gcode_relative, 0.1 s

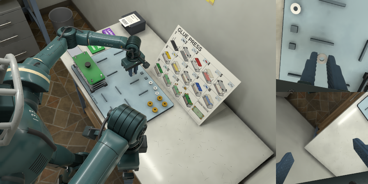R 404 -102 437, 0 0 -100, 0 100 0, 110. L 463 457 82, 1 0 -100, -87 -50 -1, 19. Base. Camera 394 -297 1054, 7 54 -84, 100 -8 4

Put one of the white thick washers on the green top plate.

T2 G91 G1 X-23.2 Y-3.0 Z8.0 A0.0 B0.0 C0.0 S12.8
